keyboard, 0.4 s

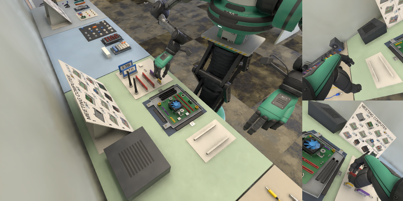R 31 613 648, -5 100 -5, -83 -7 -55, 9, tips 16 37 122, 23 60 124, 6 62 124, -10 40 65, -21 39 58. L 337 491 274, -1 100 0, 73 0 68, 68, tips 15 -5 125, 23 -88 126, 6 -89 126, -10 -40 66, -21 -39 59. Base. Camera 703, -4 79 61, 100 5 0

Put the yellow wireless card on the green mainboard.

R> a11 f27 w30 q1 j1 z11 thumb 0 -3 1 index 0 2 1 middle 0 1 1 ring 0 1 0 little 0 1 0 L> x1
